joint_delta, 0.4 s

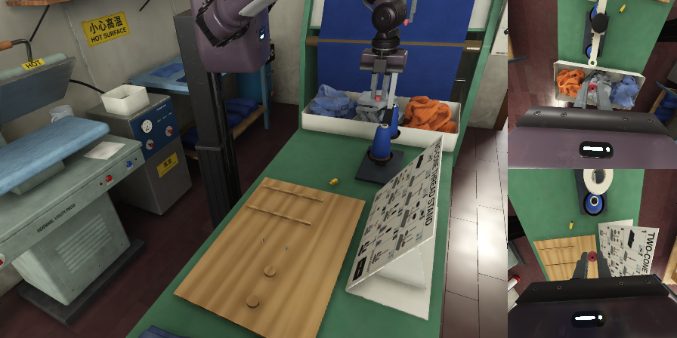R joints 121 32 -121 98 -73 24 -104, 508 -164 371, 0 0 -100, 97 -23 0, 16. L joints 135 7 -137 67 -74 55 -139, 584 126 513, 0 0 -100, -99 14 0, 16. Torso joints 911. Base. Camera 435 -1101 756, -27 78 -57, 96 27 -9

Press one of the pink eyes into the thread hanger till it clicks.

R500500500500500500500484 L457524531536534435551484 B500500500
